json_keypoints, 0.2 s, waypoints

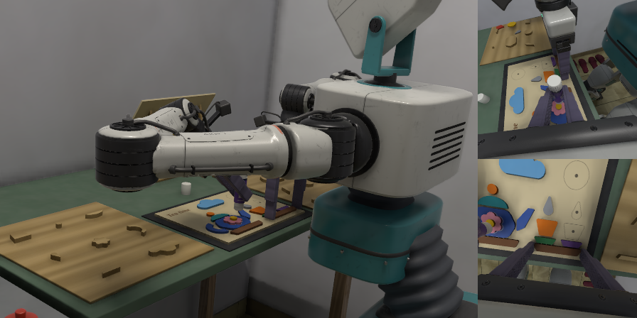R 297 -69 24, 0 0 -100, 0 -100 0, 103. L 332 61 80, -10 -72 -68, -99 14 0, 23. Camera -374 1050 469, 57 -78 -25, -79 -60 9
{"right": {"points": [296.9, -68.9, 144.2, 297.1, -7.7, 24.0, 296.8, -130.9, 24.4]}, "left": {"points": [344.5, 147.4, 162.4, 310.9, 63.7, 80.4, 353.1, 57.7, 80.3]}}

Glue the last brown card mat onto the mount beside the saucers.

{"right": {"points": [297.0, -68.9, 139.4, 297.1, -10.5, 19.2, 297.0, -127.9, 19.5]}, "left": {"points": [344.3, 147.3, 162.5, 322.0, 62.1, 80.5, 341.8, 59.2, 80.5]}}
